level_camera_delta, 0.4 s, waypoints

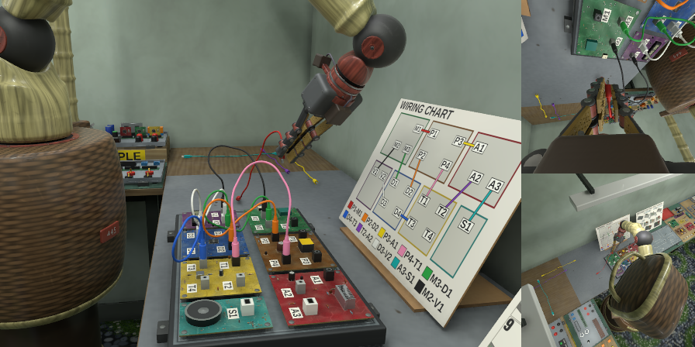R 57 175 844, -47 74 48, -83 -19 -52, 10. Base. Camera 1160, 0 26 97, 100 -1 0

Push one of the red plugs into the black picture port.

R520561446541509502497 B500500500
